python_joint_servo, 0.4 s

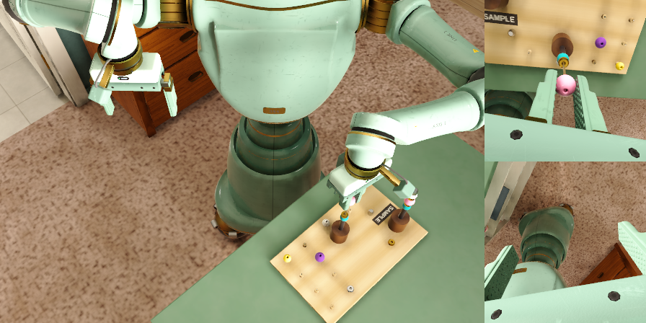R joints 141 50 -98 105 -107 135 -172, 407 -244 350, 0 0 -100, 0 -100 0, 110. L joints 103 37 -81 101 134 -120 -38, 498 158 183, 4 -3 -100, 60 -79 5, 19. Torso joints 298. Camera 945 10 1020, -53 -7 -84, -6 100 -5
right.servo_j([2.465, 0.876, -1.715, 1.841, -1.867, 2.350, -3.003])
right.gripper.move(0.110)
left.servo_j([1.789, 0.650, -1.420, 1.764, 2.347, -2.097, -0.655])
left.gripper.move(0.019)
torso.move(0.298)

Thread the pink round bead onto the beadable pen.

left.servo_j([1.766, 0.653, -1.420, 1.771, 2.320, -2.083, -0.661])
left.gripper.move(0.000)
